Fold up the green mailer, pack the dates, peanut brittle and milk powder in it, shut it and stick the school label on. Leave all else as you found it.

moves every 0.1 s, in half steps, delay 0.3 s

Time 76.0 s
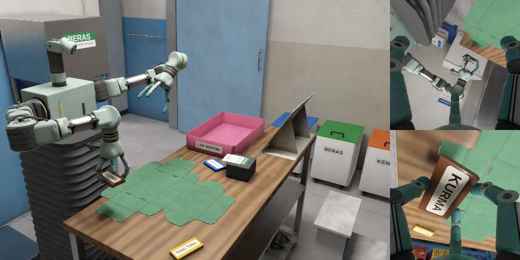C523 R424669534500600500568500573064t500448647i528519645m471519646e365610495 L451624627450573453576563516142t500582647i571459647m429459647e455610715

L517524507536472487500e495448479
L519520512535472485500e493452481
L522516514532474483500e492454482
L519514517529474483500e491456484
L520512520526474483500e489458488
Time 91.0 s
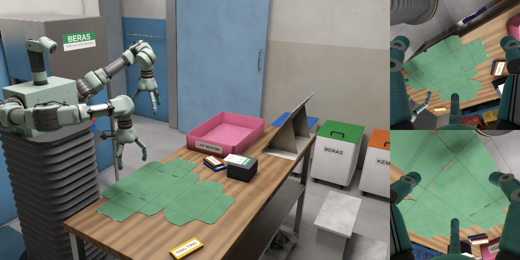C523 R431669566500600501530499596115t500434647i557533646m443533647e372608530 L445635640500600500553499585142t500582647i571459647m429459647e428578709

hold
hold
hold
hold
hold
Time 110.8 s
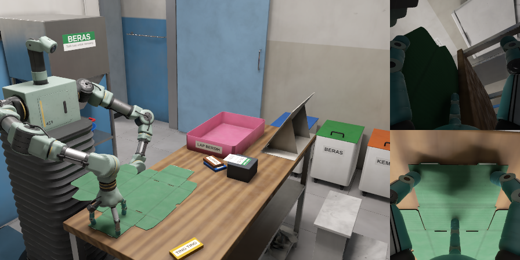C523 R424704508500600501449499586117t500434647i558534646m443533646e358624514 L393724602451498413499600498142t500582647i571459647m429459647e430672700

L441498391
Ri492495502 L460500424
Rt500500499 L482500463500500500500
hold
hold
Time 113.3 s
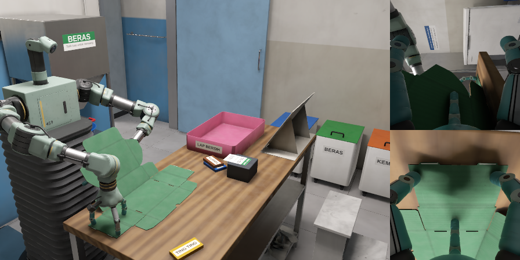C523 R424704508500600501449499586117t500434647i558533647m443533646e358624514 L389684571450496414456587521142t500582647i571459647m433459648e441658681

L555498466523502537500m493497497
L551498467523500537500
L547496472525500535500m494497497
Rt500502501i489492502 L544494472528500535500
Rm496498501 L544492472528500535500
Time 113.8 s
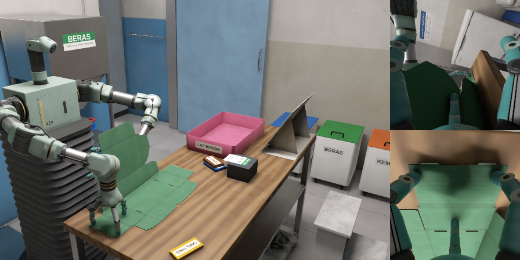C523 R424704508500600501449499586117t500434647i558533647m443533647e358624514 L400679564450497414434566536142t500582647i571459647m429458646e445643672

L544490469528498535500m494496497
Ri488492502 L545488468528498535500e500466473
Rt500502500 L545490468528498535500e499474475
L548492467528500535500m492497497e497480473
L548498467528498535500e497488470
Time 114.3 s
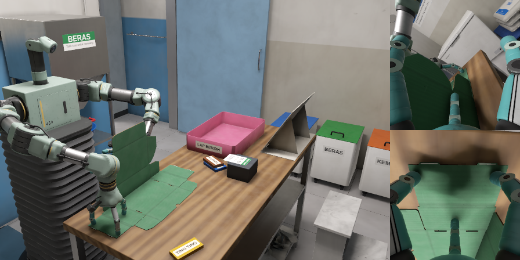C523 R424704508500600501449499586117t500434647i558533646m443533647e358624514 L409676559450500413419536546142t500582647i571459647m430459647e446633664

Rm496499500 L548502465528498535500m490498496e495494469
L548508465528498535500m490499496e494500468
L552504463528498535500m492497496e492498464
L544506469523498528500e493500472
L526506480514498518500e495500482
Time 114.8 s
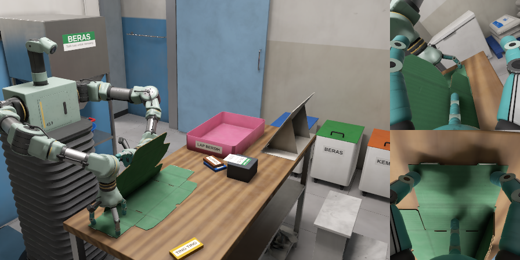C523 R424704508500600501449499586117t500434646i558534646m443533647e358625514 L419674552450504413413503550142t500582647i571459647m428460647e446628658

Rm497499501
Rt500502501i487491503 Lm496495497
Lm496495498
hold
Ri487490503 L495502509495500493500m497496498
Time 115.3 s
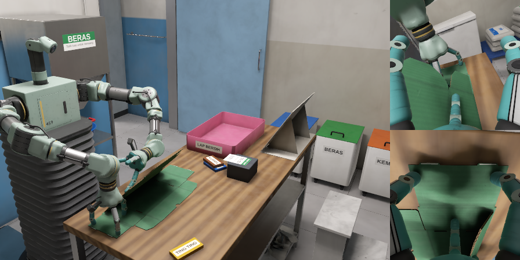C523 R424704508500600501449499586117t500434646i558534646m443533647e358624514 L426674548450507414414483548142t500582647i571459647m427460646e444628653

L483504528486500480500e509522551
L472506547480502469500e511530574
L469508556475502462500m497496498
L468508557476502460500
L469510556475502462500m498497498
L471512554475504462500m499498499
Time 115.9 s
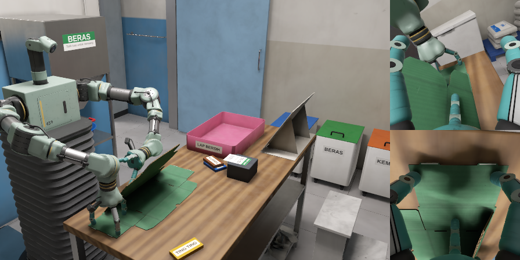C523 R424704508500600501449499586117t500434647i558534646m443533647e358624514 L423675552451506413413495549142t500582647i571459647m427459646e446631660

Ri486490503m496499500 L472516553475504462500
L473520554474502460500m500498499
L476526557474502460500m500499499
Ri486489503 L478532561474500463500
L481536561474500463500m500499500
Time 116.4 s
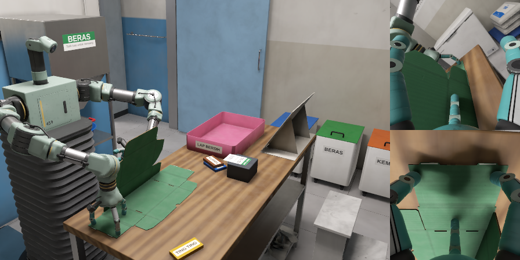C523 R424704508500600501449499586117t500434647i558534646m443533647e358624514 L416677565450504413418530548142t500582647i571459647m427457646e446638675

L482538559474500463500m499500500
L485538556474502463500m500500501
L488538556474502463500m501501501
L488540556474500463500m501501501
R494542498t500500501i488491503m494501500 L496536561474500466500
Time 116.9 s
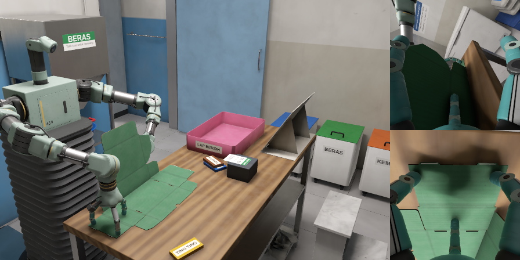C523 R424704508500600501449499586117t500434647i558533647m443533647e358624514 L411684579451501413432562538142t500582647i571459647m428457646e443648690

R494534498t500499500m493501500 L513532573478500470500m501501500
R494524498 L532524585483500474500
R494514498t500498500i489491503 L542522594486500477500
R496502499m493502499 L545518599487500478500
R496492499i491492502 L547518601487500478500
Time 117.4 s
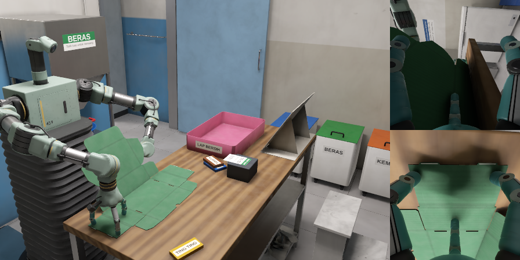C523 R424704508500600500449499586117t500434647i558533647m443533647e358624514 L410693594451497413453585524142t500582647i571459647m429459647e437655703

R496482499t500499500m500501500 L544516601489500477500
R497476500i495495501m504500501 L543514600491500474500
R496476502i504503499 L541514598497502470500e487472539
Ri509507498 L539512594505504464500
Ri509507498m502500500 L538510590512504460500
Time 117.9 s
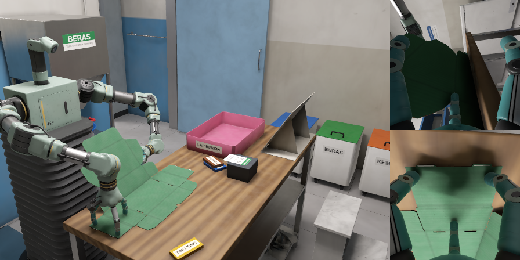C523 R424703508499600500449499586116t500432647i550527649m436535646e357622513 L421698616450497413469594514142t500582647i571459647m429459647e432653717

Ri506505498 L536508589514504457500
R494496500t500510500i495498499m506497500 L537504581516504458500
R486494504503504500500t500514500i491496500m509494500 L539494567519504461500
R473488506504510498500i491495500m509494500 L542476543523506465500
R459482509507516498500i491495500m509495500 L545456513529506467500
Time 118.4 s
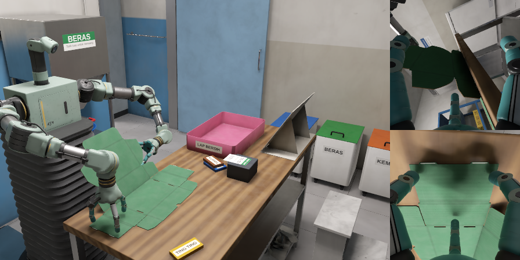C523 R424700508500600500449500586120t500432647i558533647m440534647e356620512 L430701638450514415497598518142t500582647i571459647m429459646e427644728

R450476511507520498500t500502500i491495500m510495500 L546440490534508468500
R446474516508522497500t500503500i497498500m504498500 L544434480535506470500
R446474516508522497500t500506500i497498500m504498500 L544434480537506471500
R446474516510522498500t500498500i497498500m503498500 L544436480535506472500
R446476516510522498500t500502500i490494499m510494499 L546434479535506472500
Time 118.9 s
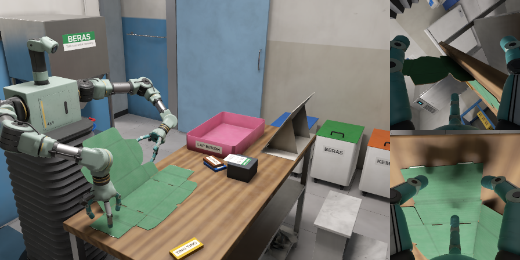C523 R418698510501600503457498590091t500445647i545526647m454527647e349618507 L440696647454543423525590536142t500582647i571459647m429459646e424633735

R446474516510522498500t500501500i499499500m501499500 L546436479537506471500
R444476517510522498500t500509499i494497499m506497499e448486478 L546436479537506471500e534446450
R444474517510522498500t500503500i504502500m497502500 L544436480537506471500
R444476515508522497500t500501500 L544436480537506471500
R444476515508522497500 L543436479537506471500
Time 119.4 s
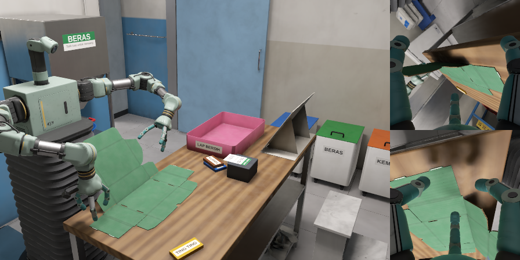C523 R407692514505599509473492596077t500449647i538522647m461522647e336615500 L451683643464572441545569557142t500582647i571459647m429459646e428624731

R454478513507516498500 L534448482528504477500
R474486509506510500500 L518468489518502486500
hold
hold
hold
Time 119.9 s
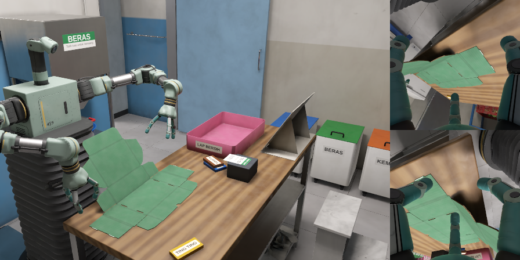C523 R395687517509599514489487598079t500452647i541524647m459524647e322612495 L462670639480591465560540570142t500582647i571459647m429459646e435611719

hold
hold
R494498498 L494498498
hold
hold
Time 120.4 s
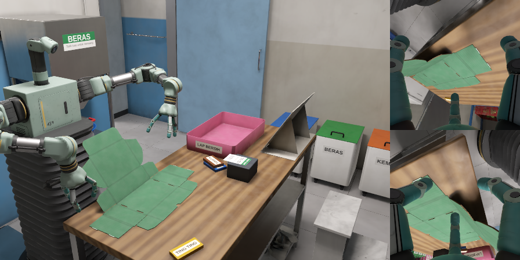C523 R394687518509598515491485598079t500452647i541524647m459524647e321612495 L463669639482593468561537571142t500582647i571459647m429459646e435610717

hold
L497498500
B506499501
B516497503
B527494506
B536492507
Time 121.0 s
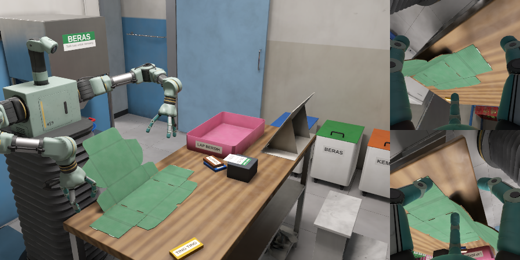C523 R394687518509598515491485598079t500452647i541524647m459524647e321612495 L463669638482593468561537571142t500582647i571459647m429459646e435610717

R502504494 B543491508
B547490509
B548490510
B545491509
B539492508
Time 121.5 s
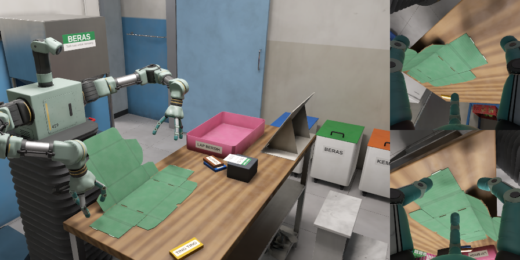C523 R407687509509598516489485598079t500452647i541524647m459524647e335612485 L474669631482593467559537572142t500582647i571459647m429459646e445610708

B531494506
B521496504
B510498502
hold
hold
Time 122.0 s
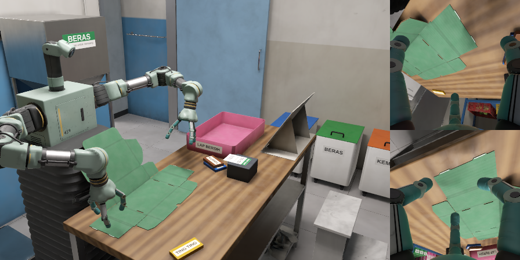C523 R427687496508598516486485598080t500452647i541524647m459524647e355612470 L490669620483593467557537574142t500582647i571459647m429459646e458610698

hold
hold
hold
hold
hold
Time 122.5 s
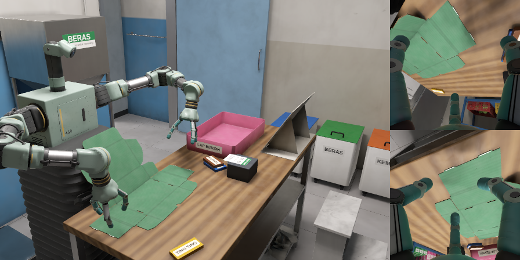C523 R428686495508598516485486598080t500452647i541524647m459524647e357612468 L491669620484593466557537574142t500582647i571459647m429459646e460610697

hold
L496496502i499500500
Lt500485506i493503504m506504503
Lt500453511i479509508m522513509
Lt500423503i459520510m541525510
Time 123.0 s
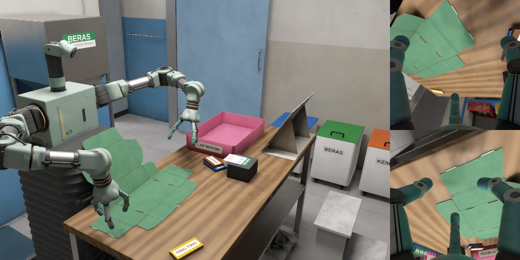C523 R429687495508598516485485598080t500452647i541524647m459524647e357612469 L492669619483593467557537574142t500582647i571459647m429459646e460610697

Lt500408481i451524506m547528506
Lt500432474i465517502
hold
Li492504499m509505498
Lt500501501i494504497m506503497
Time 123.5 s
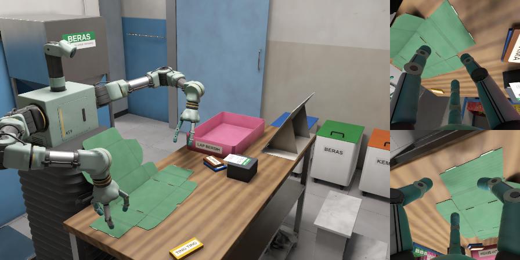C523 R429687495508598516485485598080t500452647i541524647m459524647e357612469 L492669619483593467557537574042t500503652i536476657m464480657e460610696

Lt500513509i494506486m506503486
Lt500520511i497506468m502501469
Lt500524511i505501459m496497460
Li508497467m491495468
Lt500519508i503497484m498496483
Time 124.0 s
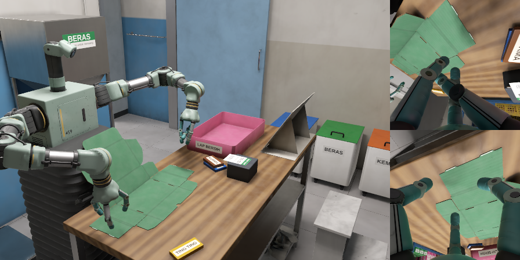C523 R429687495508598516485485598080t500452647i541524647m459524647e357612469 L492669619483593467557537574021t500473636i511489652m489494651e460610697

Lt500508503i502498493m498497493
Lt500504501m499499497
R499500504 L497498497500502500500
R507504541499502501500 L500506473504514496500
R516510584495506503500 L504516442508528491500t500501500
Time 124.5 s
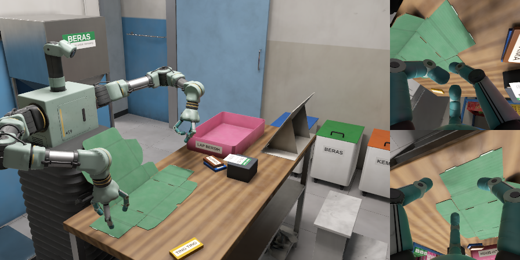C523 R429687495508598516485485598080t500452647i541524647m459524647e357612469 L492669619483593467557537574009t500498646i515491611m485491610e460610697

R522514616493508505500 L507524420512538489500
R524518626493510505500 L509528414513540488500
R523516628495510503500 L509528414512540487500
R522516629495508503500 L505526413512540487500
R521514626495508503500 L504524415511542488500
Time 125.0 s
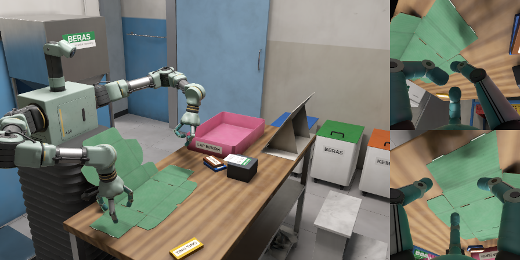C523 R431689507507599513488488599080t500452647i541524647m459524647e365612471 L492672611483595473568531566009t500500647i516490609m484491608e465609687

R521518623493508505500e602504575 L504524415512542487500
R517530595490508505500e589510571 L506526415512542487500
R511546563489504506500 L505526413512540487500
R503558530490502505500 L500526409509540487500
R499560513493500505500 L493526403508538485500
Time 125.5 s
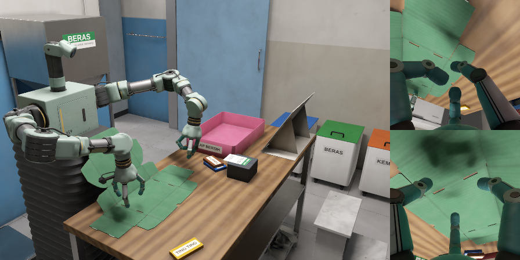C523 R437693535504600508496492600080t500452647i541524647m459524647e386614484 L495679592485598488588519543009t500500647i516490609m484491608e472607662

R496556502495500503500 L483526393505538483500
R496548499 L474528385502536480500
R494542498 L468528380499536480500
L469532379499534480500
R496542496i499501502 L470532377499534480500
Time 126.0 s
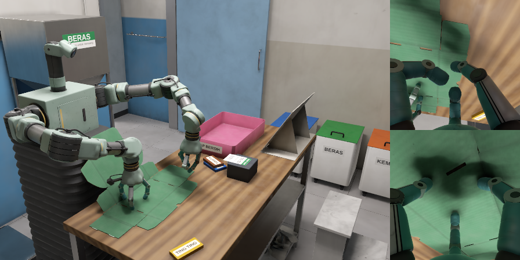C523 R439704544500600501498499600080t500452647i542523646m459524646e397619493 L495685571493600499599507515009t500500647i516490609m484491608e472609635

Ri499502503m500501502 L473532377499534480500
Rm499501502 L472532378498534482500
L472530384498534482500
Ri499502503m499501503 L478520419498524487500
L491508459
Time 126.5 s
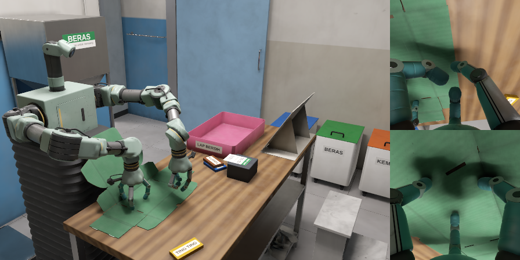C523 R439704544500600500498500600080t500452646i542523645m459524645e398619494 L488692544508600498599491487009t500500647i516490609m484491608e464615610

Ri499502503
L503500500499500499500
Rt500500502i499502504 L501500501
hold
Rm498501502 L501502501
